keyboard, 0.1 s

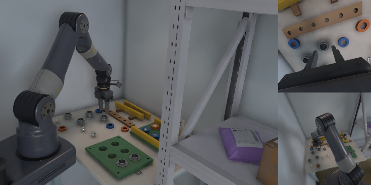R -161 613 1310, 1 100 -1, 65 -1 -76, 46. Base. Camera 1481, 2 36 93, 100 -5 0

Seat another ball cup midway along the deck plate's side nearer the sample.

> a1 f2 w2
